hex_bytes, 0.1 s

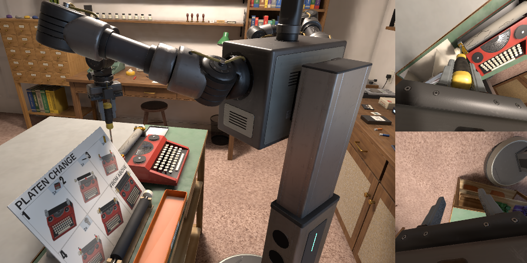R 281 427 1375, 0 100 0, 29 0 -96, 70. L -322 387 919, 0 100 0, 83 0 56, 29. Base. Camera 1472, 1 44 90, 100 -2 0

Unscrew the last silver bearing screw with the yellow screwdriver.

8008008008008008005DE7FC7FA80A7FE7FFACEFFF800800800
